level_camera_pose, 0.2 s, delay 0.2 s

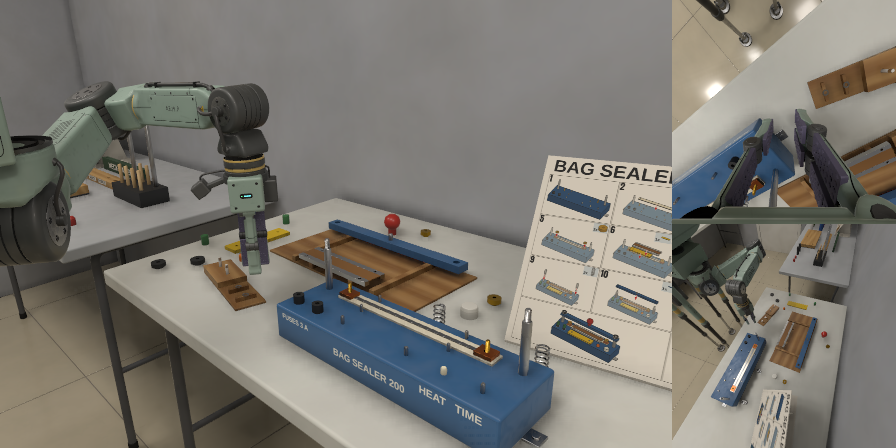R -148 345 817, 1 100 0, -12 0 99, 27. Base. Camera 462, -1 33 94, 100 4 0
R463586454501600500488500599027 B500500500

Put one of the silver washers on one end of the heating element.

R452587477500600500458500591027
